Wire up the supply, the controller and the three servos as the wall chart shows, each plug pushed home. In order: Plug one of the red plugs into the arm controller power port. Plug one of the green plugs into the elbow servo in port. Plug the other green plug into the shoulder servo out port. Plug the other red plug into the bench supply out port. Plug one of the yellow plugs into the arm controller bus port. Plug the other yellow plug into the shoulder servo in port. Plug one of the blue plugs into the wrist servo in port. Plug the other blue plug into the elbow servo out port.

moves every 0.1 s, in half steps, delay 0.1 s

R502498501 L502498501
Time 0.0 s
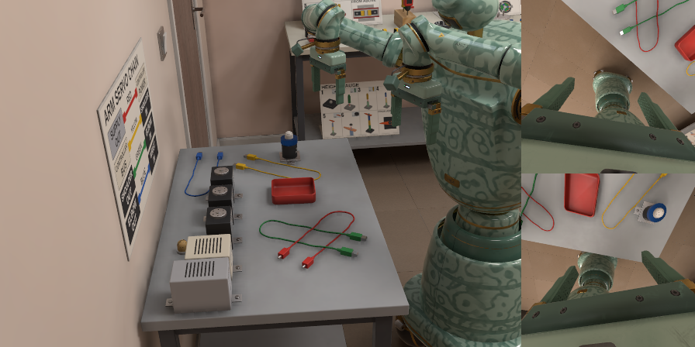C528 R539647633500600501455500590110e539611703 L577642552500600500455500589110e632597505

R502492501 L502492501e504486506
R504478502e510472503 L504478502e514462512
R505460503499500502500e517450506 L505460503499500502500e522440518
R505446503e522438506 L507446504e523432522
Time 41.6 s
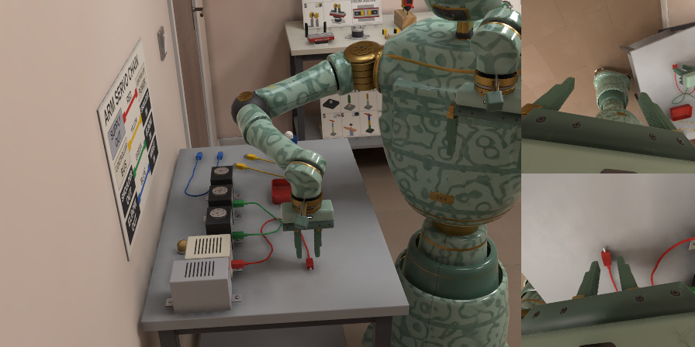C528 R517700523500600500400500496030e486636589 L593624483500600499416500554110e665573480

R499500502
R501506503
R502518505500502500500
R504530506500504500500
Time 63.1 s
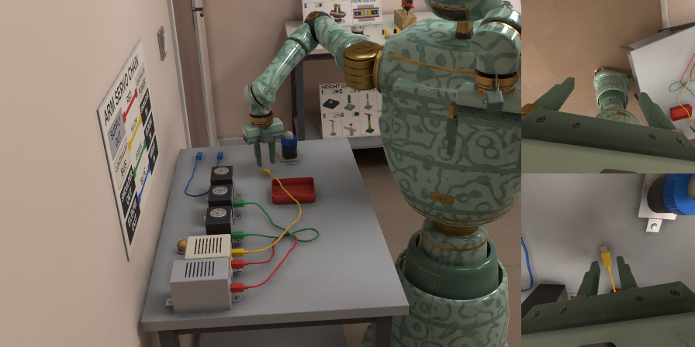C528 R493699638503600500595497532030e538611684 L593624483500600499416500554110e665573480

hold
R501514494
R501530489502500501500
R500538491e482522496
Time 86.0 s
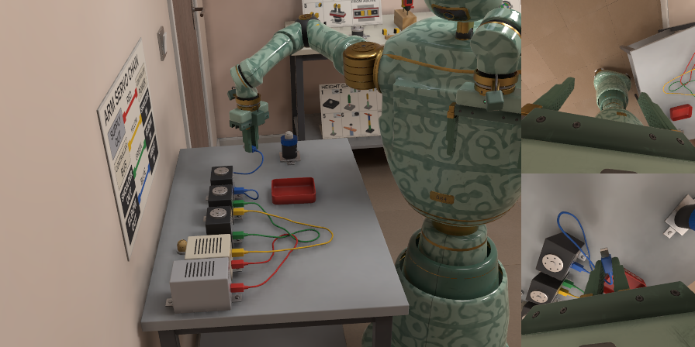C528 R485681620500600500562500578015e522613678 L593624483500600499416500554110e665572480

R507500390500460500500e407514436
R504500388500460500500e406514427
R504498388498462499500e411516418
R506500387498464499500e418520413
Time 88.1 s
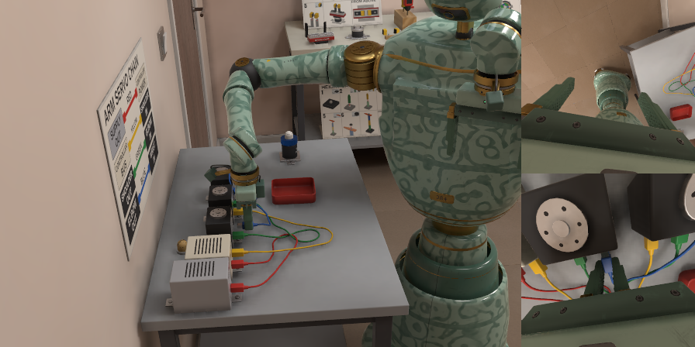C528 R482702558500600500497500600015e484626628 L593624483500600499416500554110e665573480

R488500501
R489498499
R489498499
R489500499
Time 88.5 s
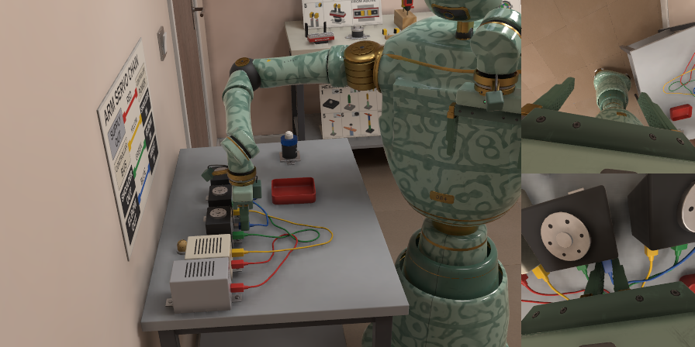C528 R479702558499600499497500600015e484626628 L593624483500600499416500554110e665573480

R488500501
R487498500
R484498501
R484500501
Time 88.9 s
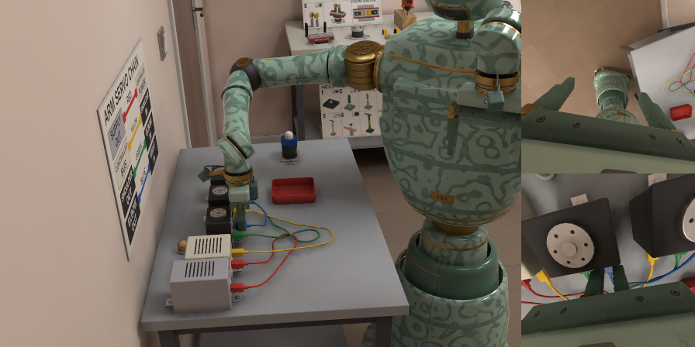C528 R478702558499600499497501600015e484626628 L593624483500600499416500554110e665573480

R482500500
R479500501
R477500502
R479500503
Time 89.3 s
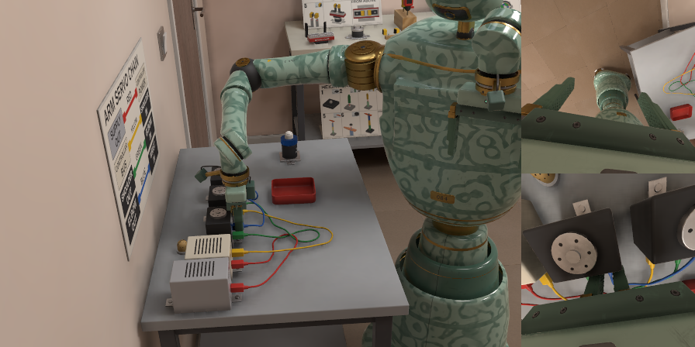C528 R476702558500600499497501600015e484626628 L593624483500600499416500554110e665573480

R474500503
R470500501
R497502501500500500500
hold
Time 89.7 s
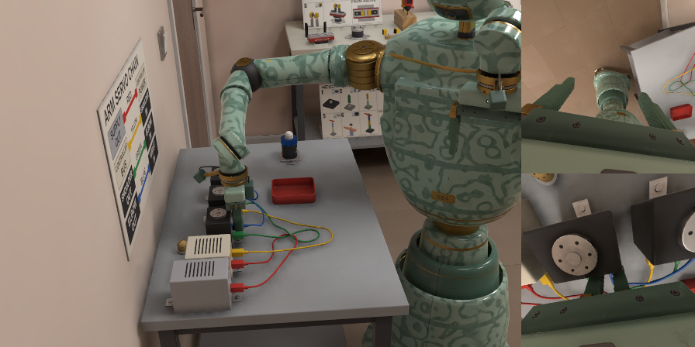C528 R476702558502600500497500600015e484626627 L593624483500600499416500554110e665573480

hold
hold
hold
hold
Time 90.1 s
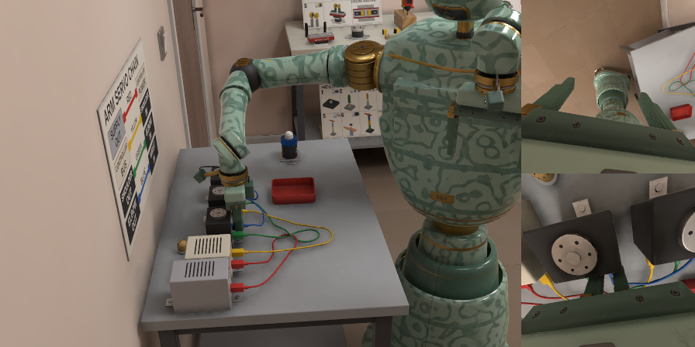C528 R476702558502600499497501600015e484626628 L593624483500600499416500554110e665573480

R497502501
R499502502
hold
hold
R500502500500500500521
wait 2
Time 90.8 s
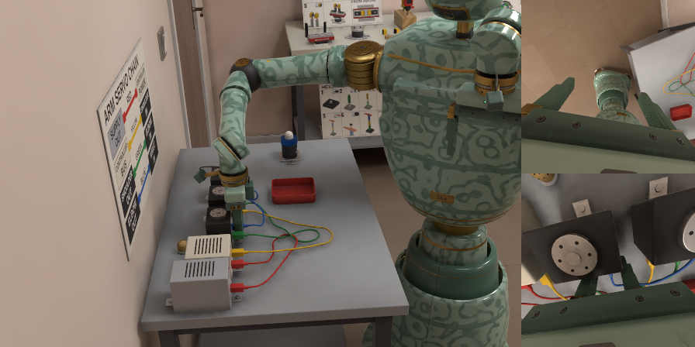C528 R476702558501600499497501600036e484627627 L593624483500600499416500554110e665573480

hold
R504486502
R505464503
R517440502
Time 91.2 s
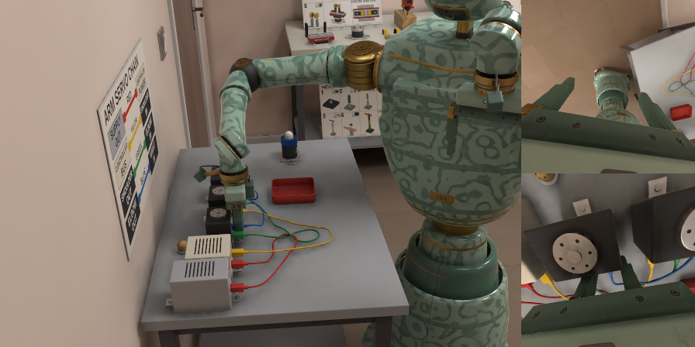C528 R477699558501600499497501600036e484626628 L593624483500600499416500554110e665573480

R535422502
R548412501
R555410502
R557414501
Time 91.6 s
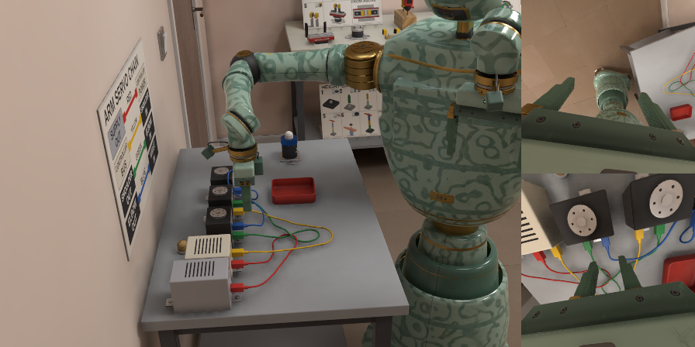C528 R485682558501600499497501600036e484621631 L593624483500600499416500554110e665573480

R559414502
R555424502
R544440501501500498500
R529460501
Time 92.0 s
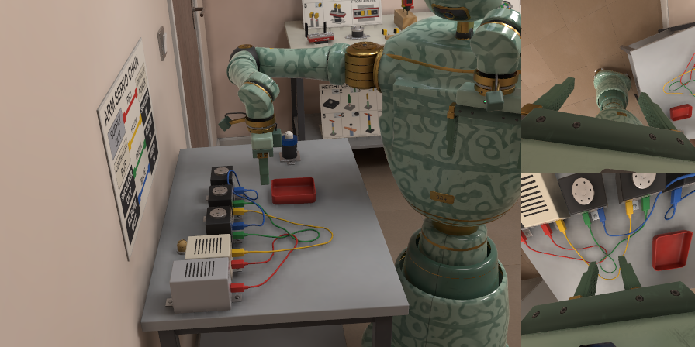C528 R496666559501600499497501600036e484618631 L593624483500600499416500554110e665573480

hold
R504496502
hold
R502498501
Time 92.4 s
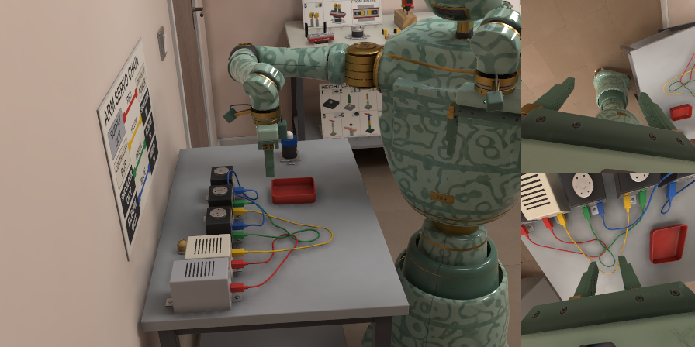C528 R497664559501600499497501600036e484617630 L593624483500600499416500554110e665573480

hold
hold
hold
hold
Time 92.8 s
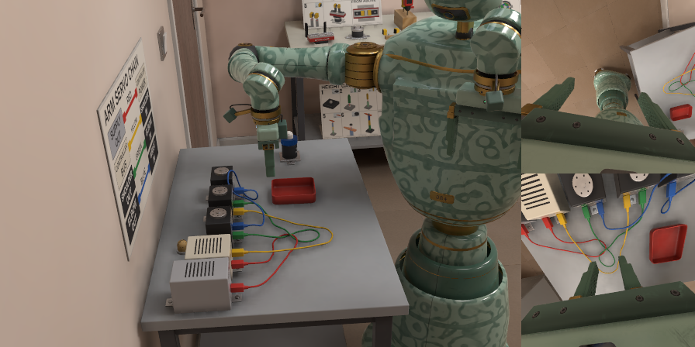C528 R497664559501600500497500600036e484617630 L593624483500600499416500554110e665573480

hold
hold
hold
hold
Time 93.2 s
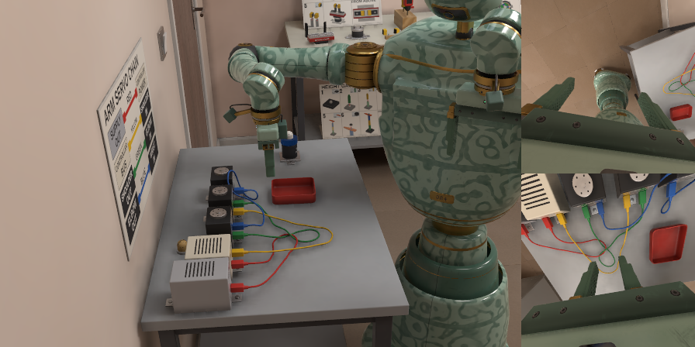C528 R497664559501600500497500600036e484617630 L593624483500600499416500554110e665573480

done
